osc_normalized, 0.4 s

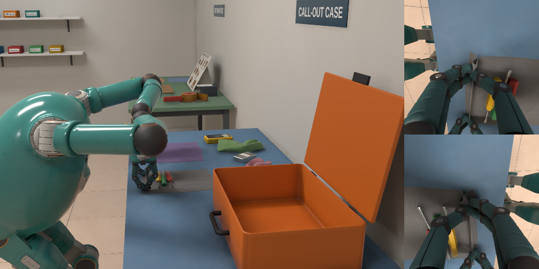R 352 -103 817, 0 0 -100, -100 0 0, 0, tips 0 -6 146, 12 3 147, -12 4 146. L 353 43 817, 1 -1 -100, 100 1 1, 0, tips 0 5 145, 12 -6 146, -12 -6 147. Base. Camera 346 -1591 1419, 13 95 -27, 99 -14 -1

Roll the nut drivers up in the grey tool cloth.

[0.001, 0.001, -0.004, 0.000, 0.000, 0.000, 1.00, 0.000, 0.000, 0.000, 0.000, 0.000, 0.000, 0.000, 0.000, 0.000, 0.001, 0.000, 0.006, 0.000, 0.000, 0.000, 1.00, 0.000, 0.000, 0.000, 0.000, 0.000, 0.000, 0.000, 0.000, 0.000, 0.000, 0.000, 0.000]
